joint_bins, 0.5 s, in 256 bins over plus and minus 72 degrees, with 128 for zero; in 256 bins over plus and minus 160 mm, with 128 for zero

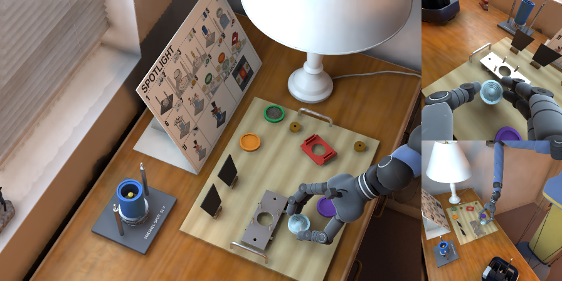R joints 51 80 -113 123 15 -24 142, 530 -380 819, 63 32 -71, 57 -81 14, 41, tips 0 -33 176, 15 27 177, -15 34 178. Torso joints 857. Base. Camera 406 408 2222, 24 -53 -81, -92 -39 -1

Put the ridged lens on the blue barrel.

144 129 132 131 105 128 139 44 128 128 128 128 128 128 128 128 128 128 128 128 128
